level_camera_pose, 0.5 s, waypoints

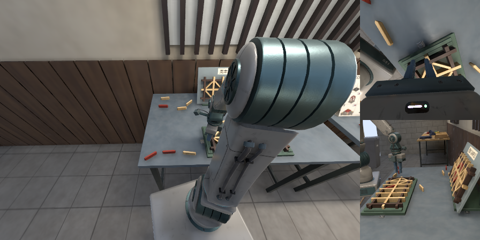R 159 543 390, 1 100 0, 37 -1 93, 24. Base. Camera 622, 0 73 69, 100 0 0
R540636348501600500537499593024 B500500500

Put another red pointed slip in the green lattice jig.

R490637336500600500499500600024
